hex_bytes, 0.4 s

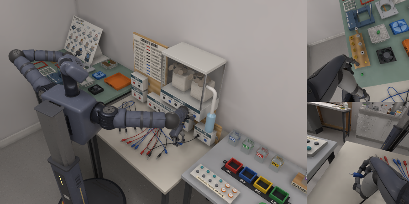R 184 1266 1193, 29 90 -32, -79 4 -61, 2, tips 18 36 106, 18 59 107, 7 46 62, -10 43 56, -22 42 50. L -541 1076 1657, 51 85 -10, 75 -50 -44, 72, tips 15 12 123, 16 -106 124, 6 -44 74, -10 -40 66, -21 -39 60. Base. Camera 2133, 1 61 79, 100 -1 0

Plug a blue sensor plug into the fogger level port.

8B26BC852ACF78C304FFF800800800800800800800800800800800800800800800800800800800800800412800800800800800800800800800800800800800800800800800800
